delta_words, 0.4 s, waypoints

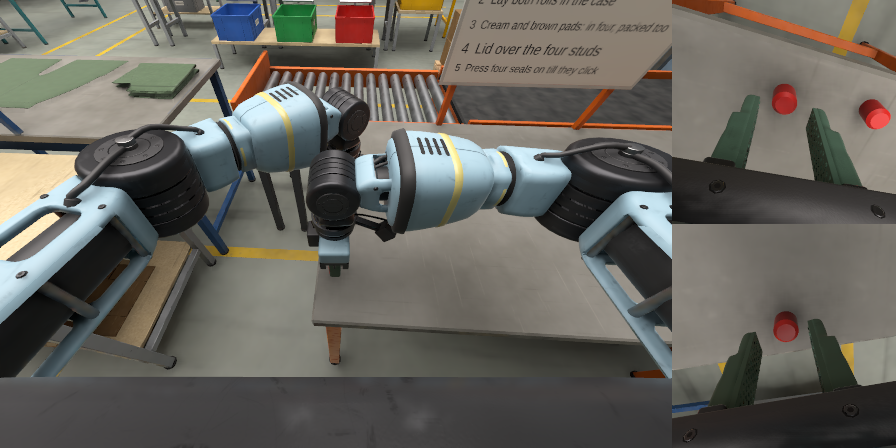R -2 432 233, 1 100 0, -1 0 -100, 39. L 14 432 414, 0 100 0, 0 0 100, 39. Base. Head 0 53. Camera 479, 0 80 60, 100 0 0

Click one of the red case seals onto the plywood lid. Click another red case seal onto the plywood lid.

R left 2 down 17 away 1 tipaway 0 close 4 L down 18 close 2 B500500500
